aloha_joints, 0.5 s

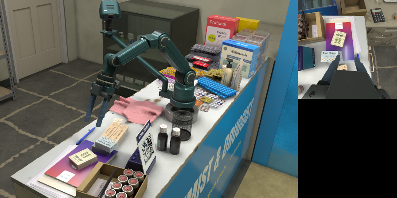R joints 25 34 78 15 42 -27, 392 -180 1013, 47 -3 -88, -10 -99 -2, 47. Camera 1157 482 1627, -77 -44 -46, -51 86 4
[0.429, 0.596, 1.368, 0.253, 0.735, -0.472, 0.59]

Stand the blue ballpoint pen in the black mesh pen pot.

[0.898, 0.631, 1.480, 0.701, 0.835, -1.457, 0.42]
